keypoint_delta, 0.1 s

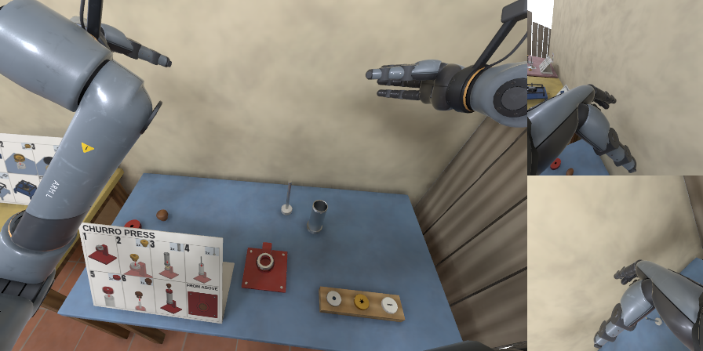R 222 207 450, -82 22 52, 56 36 74, 96, tips 17 -13 122, 29 106 123, 6 107 125, -18 107 121. L -221 159 440, 32 50 80, 89 13 -44, 96, tips 17 13 122, 29 -106 124, 6 -107 125, -18 -107 121. Base. Camera 1658, 0 74 68, 100 0 0

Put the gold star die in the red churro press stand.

R493552504513417516483474498t500500500 L500500500
